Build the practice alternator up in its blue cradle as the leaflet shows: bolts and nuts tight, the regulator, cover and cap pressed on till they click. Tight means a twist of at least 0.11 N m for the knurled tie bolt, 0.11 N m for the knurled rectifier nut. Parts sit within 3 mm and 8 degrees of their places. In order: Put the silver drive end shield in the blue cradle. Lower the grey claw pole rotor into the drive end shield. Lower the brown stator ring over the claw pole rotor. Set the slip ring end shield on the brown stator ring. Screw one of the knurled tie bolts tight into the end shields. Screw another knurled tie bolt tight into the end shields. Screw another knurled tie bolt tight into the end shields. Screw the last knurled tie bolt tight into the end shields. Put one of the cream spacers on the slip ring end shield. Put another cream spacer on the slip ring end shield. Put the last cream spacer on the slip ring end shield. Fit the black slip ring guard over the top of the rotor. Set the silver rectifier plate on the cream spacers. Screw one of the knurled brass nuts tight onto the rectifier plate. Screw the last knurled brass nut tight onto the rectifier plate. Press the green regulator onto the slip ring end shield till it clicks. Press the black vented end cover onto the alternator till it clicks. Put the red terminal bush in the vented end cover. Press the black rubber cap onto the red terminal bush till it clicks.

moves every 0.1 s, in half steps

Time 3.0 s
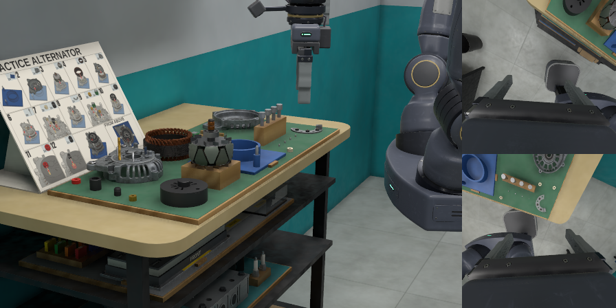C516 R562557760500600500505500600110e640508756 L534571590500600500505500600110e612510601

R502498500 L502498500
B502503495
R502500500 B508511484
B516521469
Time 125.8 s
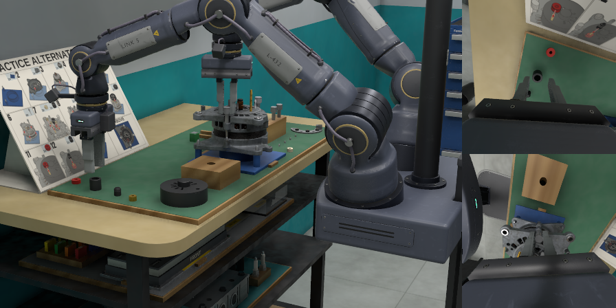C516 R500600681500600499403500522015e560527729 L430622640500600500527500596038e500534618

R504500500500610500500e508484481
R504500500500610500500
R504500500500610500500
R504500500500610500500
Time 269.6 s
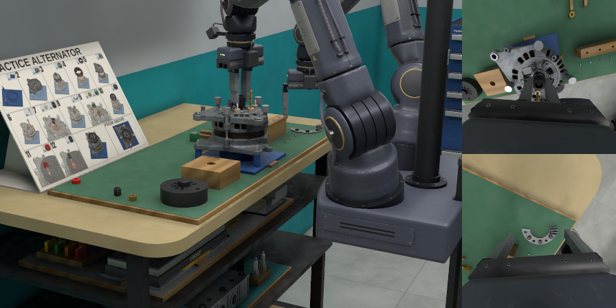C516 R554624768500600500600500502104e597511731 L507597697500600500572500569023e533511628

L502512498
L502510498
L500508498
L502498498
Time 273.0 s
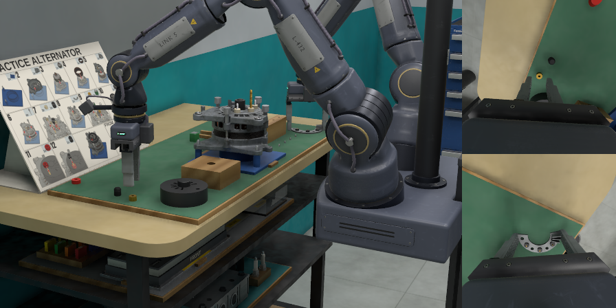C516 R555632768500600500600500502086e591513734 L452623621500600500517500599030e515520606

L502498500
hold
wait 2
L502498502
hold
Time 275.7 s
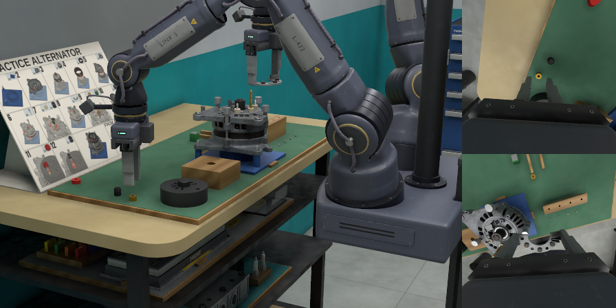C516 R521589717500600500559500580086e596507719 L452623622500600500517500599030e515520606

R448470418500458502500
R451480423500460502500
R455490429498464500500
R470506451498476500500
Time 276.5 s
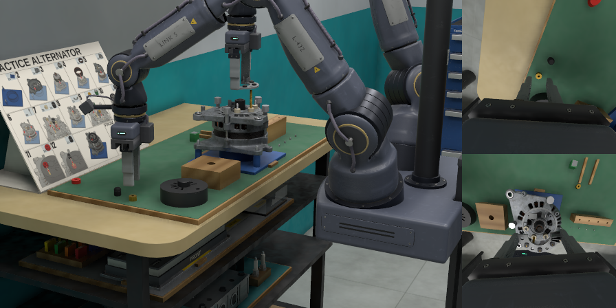C516 R507587696500600500527500596086e582510712 L452623622500600500517500599030e515520606

hold
hold
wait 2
R504498504
hold
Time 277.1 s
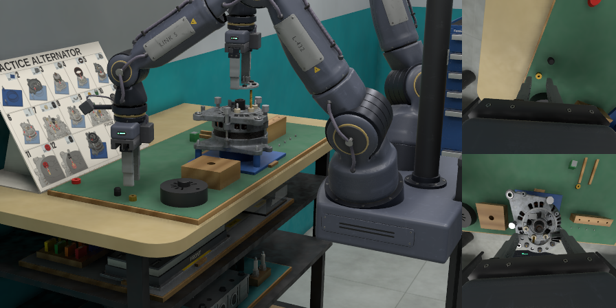C516 R507587696500600500527500596086e582510712 L452623622500600500517500599030e515520606

hold
R502500500
hold
R502502500
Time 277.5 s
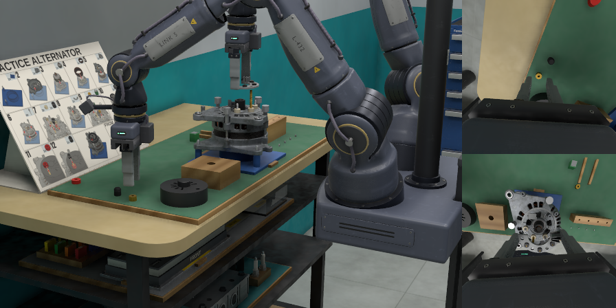C516 R507587697500600500527500596086e582510712 L452623622500600500517500599030e515520606

R502504500
R502506500
R502506502
R502504502
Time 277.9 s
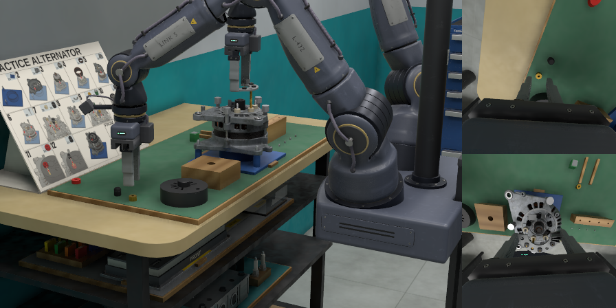C516 R507589697500600500527500596086e582510712 L452623622500600500517500599030e515520606

hold
R504502500
R504504500
R502504500
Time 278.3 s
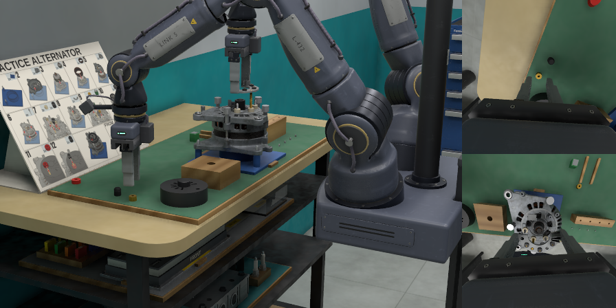C516 R507590696500600500527500596086e582510712 L452623622500600500517500599030e515520606

hold
R502502502
hold
hold
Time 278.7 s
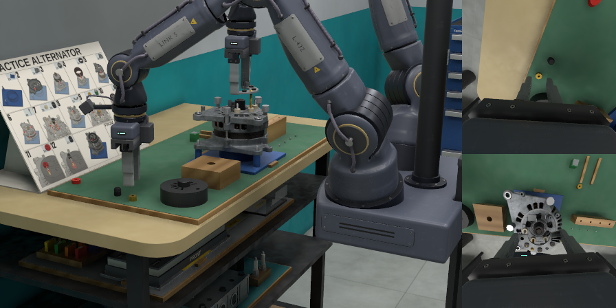C516 R507590697500600500527500596086e581510712 L452623622500600500517500599030e515520606

hold
R502500500
R502506500
R504510500
R504510502
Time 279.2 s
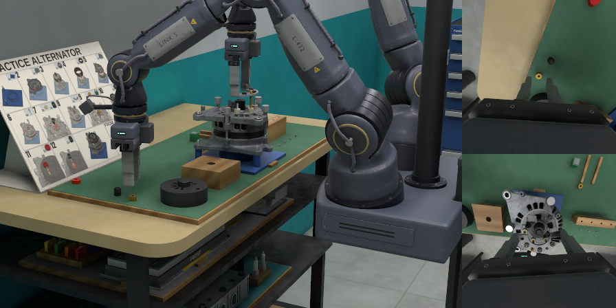C516 R507592696500600500527500596086e581510712 L452623622500600500517500599030e515520606

R502510502
R502510500
R502510500
R504510500
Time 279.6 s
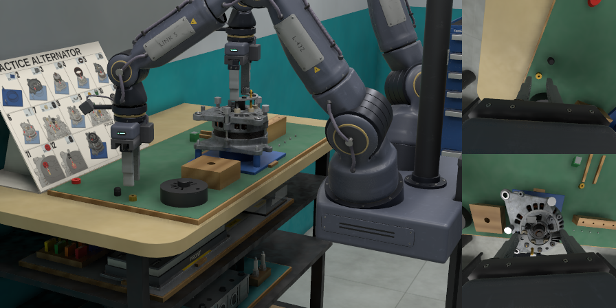C516 R507594696500600500527500596086e580510712 L452623622500600500517500599030e515520606

R504508502
R502506502
R502504502
R502504500
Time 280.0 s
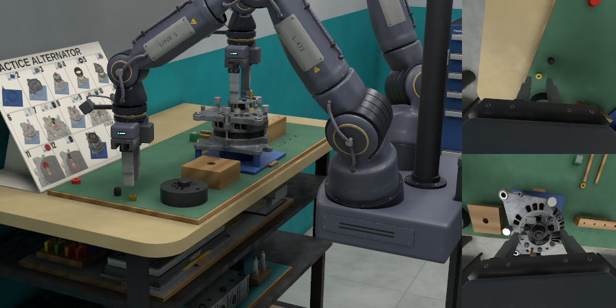C516 R507596697500600500527500596086e580510712 L452623622500600500517500599030e515520606

R502502500
R502502500
R504504502
R504504502
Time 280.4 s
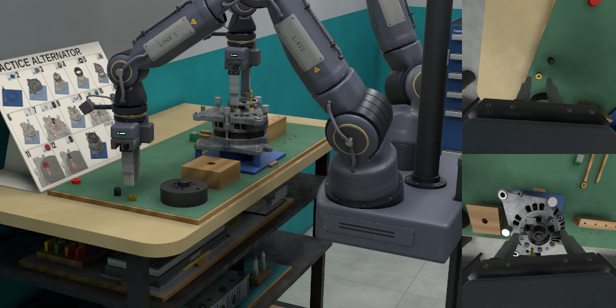C516 R507597697500600500527500596086e579511712 L452623622500600500517500599030e515520606

R502504500
R502506500
R502510500
R502510502
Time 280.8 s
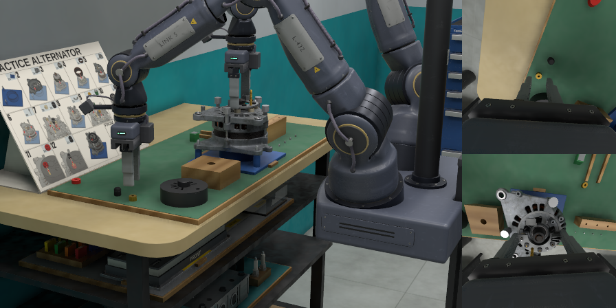C516 R507599696500600500527500596086e579511712 L452623622500600500517500599030e515520606

R502508502
hold
R502498500
hold
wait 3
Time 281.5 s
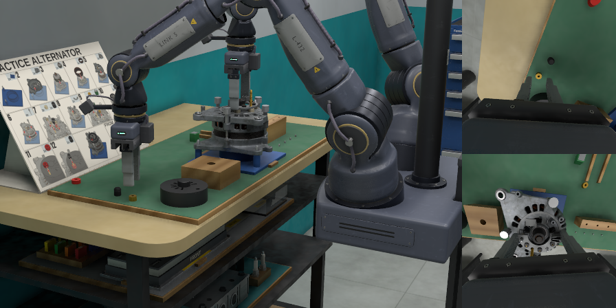C516 R507599696500600500527500596086e579511712 L452623622500600500517500599030e515520606

hold
R504498502500500500514 L502514500
R504494502500500500508 L504530500
R502474502 L504532500
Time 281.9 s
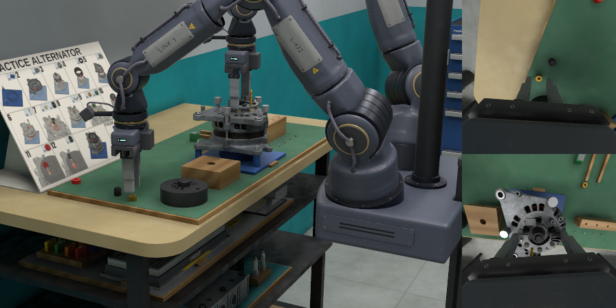C516 R507598697500600500527500596086e579511712 L452627622500600500517500599030e513521607

R503450506500496500490 L504524500
R503434528500474500490 L504518500
R503436556500448500460 L502514502500500500470
R504470584500424500460
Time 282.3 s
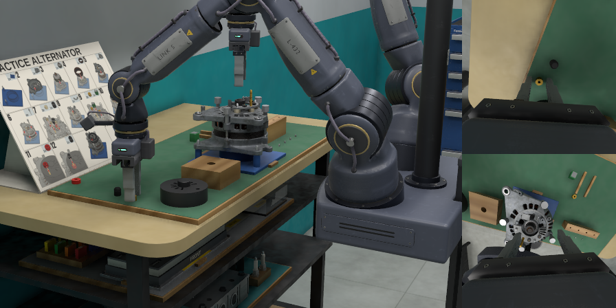C516 R507586705499600500501500600076e583510716 L452631622500600500517500599030e511522607

R504506600500408500460 L502502502
R504532604500404498460
R504542600500406498460 L502498500
R503550596500410500471
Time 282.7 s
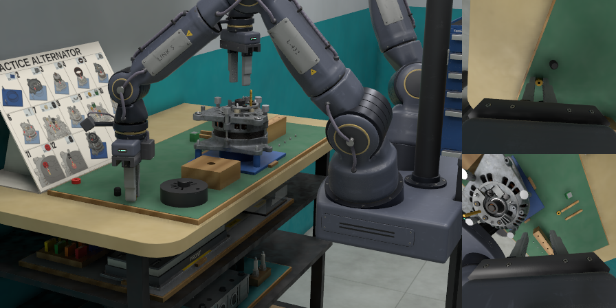C516 R507593727501600499436501577037e583513726 L452631622500600500517500599015e511523607

R505556592500412502500
R504562586500418502500
R504566588500418500500
R502566586500420500500
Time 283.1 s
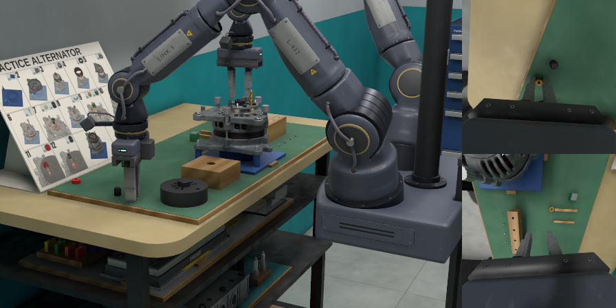C516 R508607746501600499404501526030e580518736 L452631622500600500517500599015e511523607

R502566584500420502500
R503564578500426502500
R502556570502432502500
R502542554502448502500
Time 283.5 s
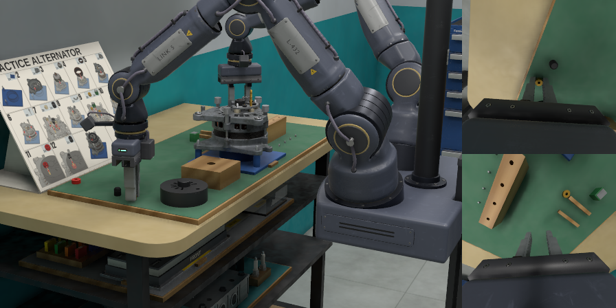C516 R508620762501600500403500474030e577526747 L452631622500600500517500599015e511523607

R502528538500464502500
R504514518500482500500
hold
R502498500
hold
